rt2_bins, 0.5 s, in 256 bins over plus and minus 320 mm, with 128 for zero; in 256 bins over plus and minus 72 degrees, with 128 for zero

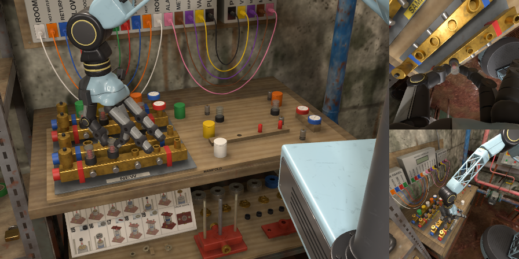R 582 533 118, -2 -4 -100, -49 -87 5, 15, tips 0 -19 175, 30 124 157, 0 19 177, -30 126 156. Camera -328 396 630, 88 -7 -48, -9 -100 -2

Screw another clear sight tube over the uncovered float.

0 128 128 127 128 128 123 255 128 128 128 128 128 128 128 128 128 128 128 128
